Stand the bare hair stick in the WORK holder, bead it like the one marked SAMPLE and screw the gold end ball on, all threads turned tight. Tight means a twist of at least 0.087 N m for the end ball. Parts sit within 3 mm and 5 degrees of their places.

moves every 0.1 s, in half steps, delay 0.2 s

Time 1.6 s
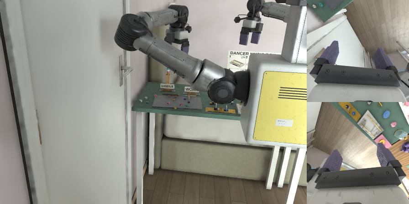C521 R619556598496600500574503567094e685530551 L527566571501600505566504425094e482533501

hold
R500496500 L500496500
R500484500e500484500 L500484500e500484500
R500468500e500466500 L500468500e500468500
R500454500e500454500 L500454500e500454500
R500446500e496452499 L500446500e503450500
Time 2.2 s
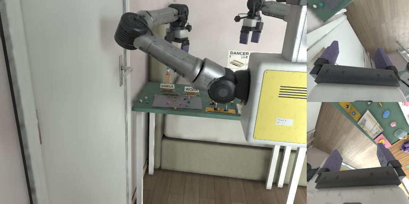C521 R619553598496600500574503567094e685527551 L527563571501600505567504425094e482529501

R500448500e496454499 L500448500e503452500
R500456500e499458499 L500456500e500458500
R500462500e500460500 L500462500e500460500
R500460500e500460500 L500460500e500460500
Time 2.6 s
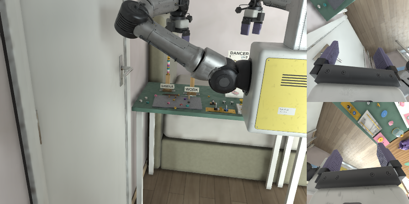C521 R619542598496600500574503567094e684517551 L527552571501600505567504425094e482519501

R500458500e500458500 L500458500e500458500
R500458500e500458500 L500458500e500458500
R500460500e501460501 L500462500e499460501
R500470500e503462503 L500468500e496464502
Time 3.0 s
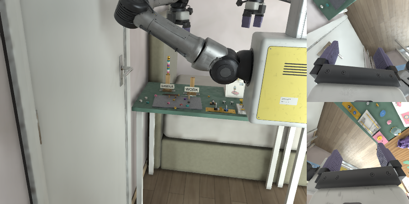C521 R619534598496600500574503567094e684509551 L527544571501600505567504425094e482511501

R500484500e504474504 L500482500e496476502
hold
hold
hold
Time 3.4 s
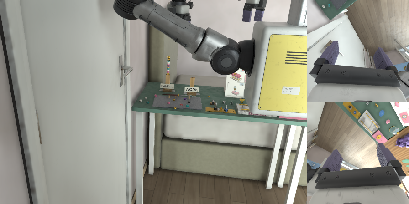C521 R619530598496600500574503567094e685503552 L527540571501600505566504425094e482506501

hold
hold
R497500500
R490504499499496504500
R480510498498488511500e499508504
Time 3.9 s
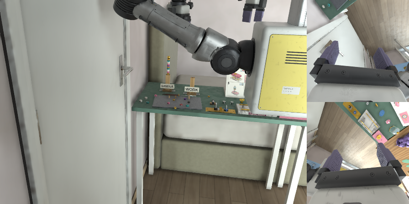C521 R619530598496600500574503567094e685503552 L527540571501600505566504425094e482506501

R466516496494480519500e495512506
R452520497493476526500e492516509 L500500500
R437522495494470534500e491520510
R427522494494466543500e491526513
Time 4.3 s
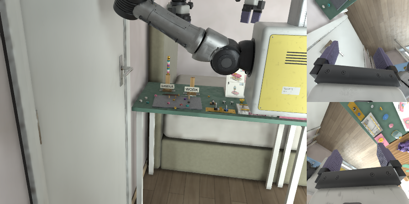C521 R613532598486599496567512574094e684506553 L527540571501600505566504425094e482506501

R416522492496464550500e490532515
R407516493498464557500e488538516
R402512493500466564500e485540516
R401502497504472571500e487544518
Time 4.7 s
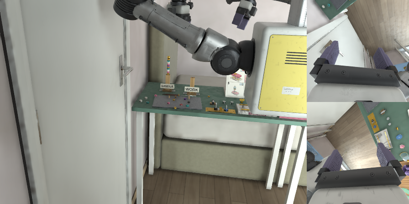C521 R598537597458590486540532586094e681512556 L527540571501600505566504425094e482506501

R398496506509480575500e483544517
R403488516513490576500e483548517
R411486528516500576500e481552515
R423486541519512573500e481556515
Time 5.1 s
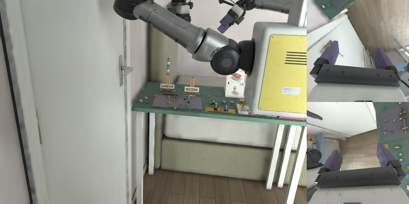C521 R577537597424561478505539592094e677521559 L527540571501600505566504425094e482506501

R435492555520524565500e481558512
R447500568519536557500e481558510
R461516580517546544500e476558508
R474534587513554530500e475558507
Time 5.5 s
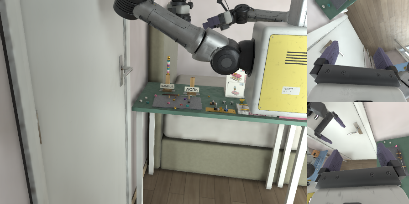C521 R562535606402519493498526596094e672533562 L527540571501600505566504425094e482506501

R487554584511556518500e476560506
R498572581507558504500e480554501
R506588572501556490500
R511602560496550480500
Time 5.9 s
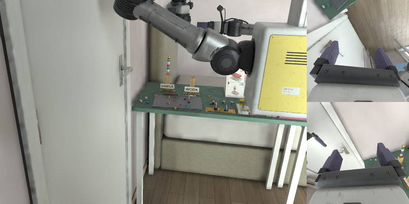C521 R557543623405499530529519594094e668544563 L527540571501600505566504425094e482506501

R514610544493544472500e479548497 Le500502500
R516612530489536467500e479546497
R516612515487528464500e483542495
R516604503485522465500e487532494
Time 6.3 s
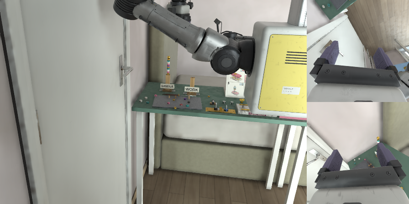C521 R559564634421514560561514578094e663554562 L527540571501600505566504425094e482506501

R512594495484516467500e484526494
R514582491484510470500e484522497
R511566488486504474500e491518495
R508550488489502479500e494516495
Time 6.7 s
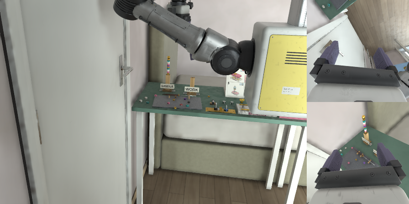C521 R562585635437538567574505567094e660560561 L527540571501600505566504425094e482506501

R505534488492502485500
R502518494
R501506499
hold
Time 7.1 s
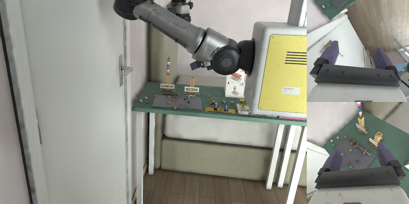C521 R564595633444551565576500565094e659562560 L527540571501600505566504425094e482506501

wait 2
R501500501
R504500501 B500500501
R504500501
R504500501 B500500502
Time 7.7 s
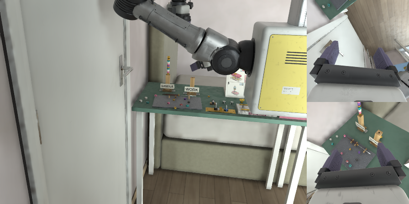C521 R564595633444551565576500565094e659562561 L527540571501600505567504425094e482506501

R504500501500502500500 B500500503
R509500502 B500500504
R509500502 B500500504
R510500504500502500500 B500500504
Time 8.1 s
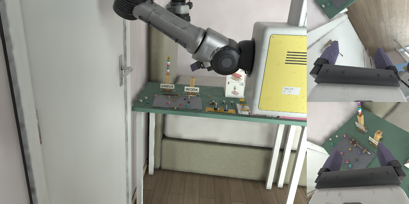C521 R564595632444551565576500565094e660563561 L526540570501600505567504426094e481506500

R510498504 B500500505
R512500505500502500500 B500500506
R516500506500502500500 B500500506
R516500506500502500500 B500500506
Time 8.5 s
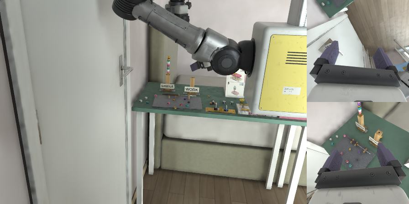C521 R564595633444551565576500565094e660563562 L525540568500600505568504427094e481506498

R516500506500504500500 B500500507
R516500506 B500500508
R519500506500504500500 B500500508
R523500507 B500500509
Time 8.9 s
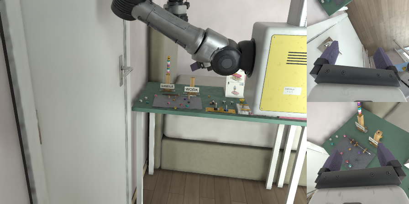C521 R564595633444551565576500565094e661563563 L523540567500600505570504428094e480506495

R522500506500504500500 B500500510
R523500507500504500500 B500500510
R523500507500504500500 B500500510
R526500510500504500500 B500500511
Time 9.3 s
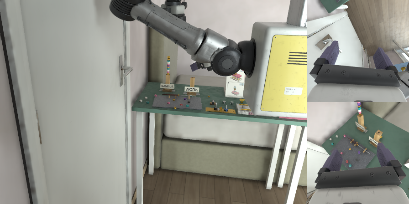C521 R564595633444551565576500565094e662563565 L520540564500600505572504430094e480506492

R526500510500504500500 B500500512
R529500510500506500500 B500500512
R527500508500506500500 B500500512
R529500510499506499500 B500500513
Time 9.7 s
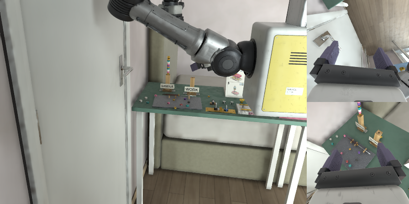C521 R564595633444551565576500565094e663563567 L517540561500600505574504433094e479506487

R530500511500504500500 B500500514
R533500511500506500500 B500500514
R535502512500506500500 B500500515
R533500511500506500500 B500500515
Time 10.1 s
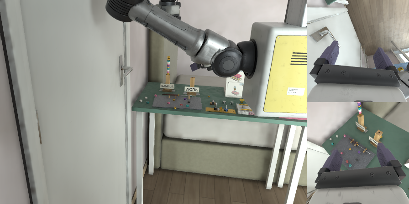C521 R564595633444551565576500565094e664563570 L514540557500600505576504436094e478506481

R535500512500506500500 B500500516
R538500512500506500500 B500500516
R539500513500506500500 B500500517
R539500513500506500500 B500500517
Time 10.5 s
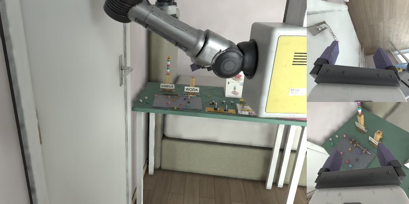C521 R564595633444551565576500565094e666563573 L510540552500600505579504439094e478506475

R539500513500508500500 B500500517
R540500512500508500500 B500500517
R543500514500508500500 B500500518
R543500514500508500500 B500500519
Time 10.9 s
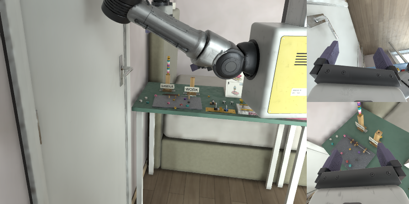C521 R564595633444551565576500565094e667564576 L506540545499600505583504444094e478506468

R543500514500508500500 B500500520
R543500514500508500500 B500500520
R546500514500508500500 B500500520
R548500516500508500500 B500500520
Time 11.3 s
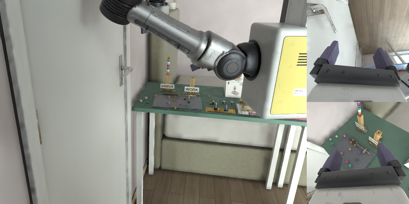C521 R564595633444551565576500565094e668564579 L501540539499600505586504448094e478506460

R548500516500508500500 B500500520
R548500516500508500500 B500500521
R549500517500508500500 B500500522
R549500517500508500500 B500500522
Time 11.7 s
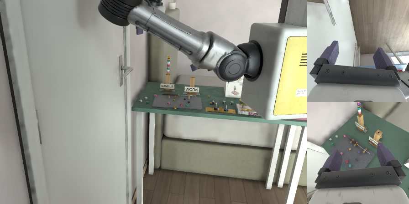C521 R564595633444551565576500565094e669564583 L498540532499600505588504453094e479506452

R552500517500510500500 B500500522
R552500517500510500500 B500500522
R552500517500508500500 B500500523
R552500517500508500500 B500500523
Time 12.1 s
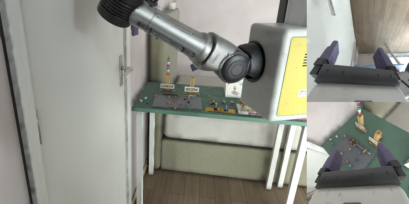C521 R564595633444551565576500565094e670564586 L494540523498600505591504459094e480506443

R554500518499510499500 B500500524
R554502518499510499500 B500500524
R554500518500510500500 B500500524
R556500518500510500500 B500500524
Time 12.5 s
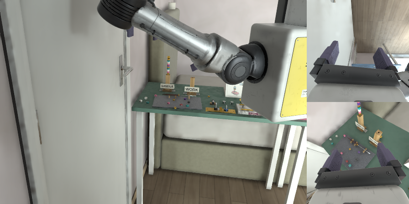C521 R564595633444552565576500565094e670564590 L491540516498600505594504465094e482506433

R556500518500510500500 B500500524
R556500518500510500500 B500500525
R556500518500510500500 B500500525
R558500519500510500500 B500500525
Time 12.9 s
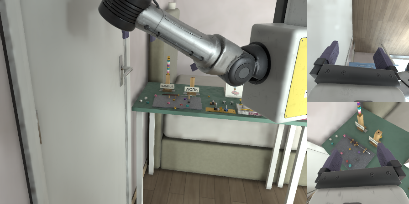C521 R564595633444552565576500565094e671564594 L488540507498600505596504472094e485506423

R558500519500510500500 B500500525
R559500518500510500500 B500500526
R559500518500510500500 B500500526
R561502519500510500500 B500500526
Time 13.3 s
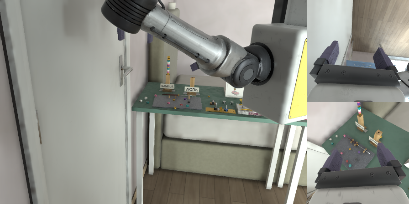C521 R564595633444552565576500565094e671564597 L485540497497600505598504479094e489506414

R559500521500510500500 B500500526
R558500519500510500500 B500500526
R561500519500512500500 B500500526
R562502520500512500500 B500500526
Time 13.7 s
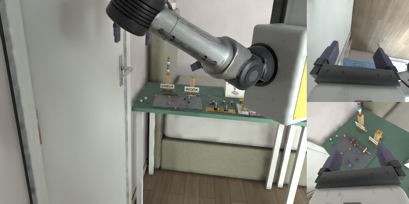C521 R564595633444551565575500566094e671564601 L484540486497600505599504486094e494506404

R562500520500510500500 B500500527
R561500519500510500500 B500500527
R561500519500510500500 B500500527
R561500519500512500500 B500500527
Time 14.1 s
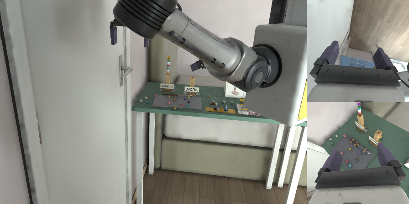C521 R564595633444551565576500565094e671564604 L483540474497600504600504495094e499506394

R561500519500512500500 B500500527
R562500520500510500500 B500500527
R562500520500510500500 B500500527
R562500520500512500500 B500500527
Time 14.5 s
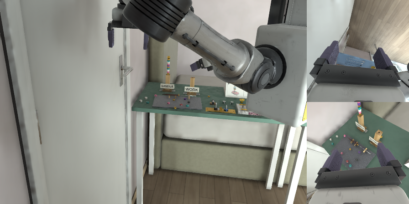C521 R564595633444551565575500566094e671563607 L483540464496600504600504503094e505506385

R562500520500512500500 B500500527
R562500520500510500500 B500500527
R562500520500510500500 B500500527
R561500519500510500500 B500500527
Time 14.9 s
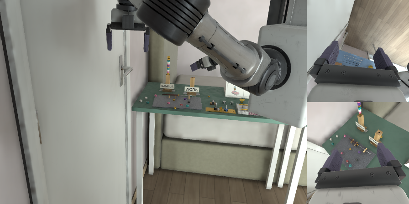C521 R564595633444551565576500565094e671562609 L483540454496600504599504509094e512506376

R561500519500512500500 B500500527
R562500520500512500500 B500500527
R562502520500510500500 B500500527
R561500519500510500500 B500500526
